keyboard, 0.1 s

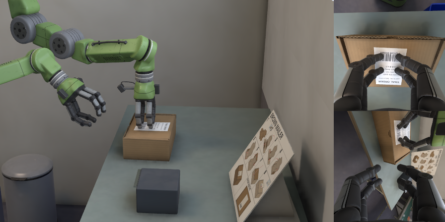R -230 605 1560, 71 67 -22, 64 -74 -21, 36, tips 19 -26 146, 18 25 147, -18 26 147, -18 -26 147. L -67 651 1620, 3 100 -1, 11 0 99, 25, tips 19 21 146, 18 -21 146, -18 -21 146, -18 21 146. Base. Camera 1519, 0 35 94, 100 0 0

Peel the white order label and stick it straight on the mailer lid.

R> x1
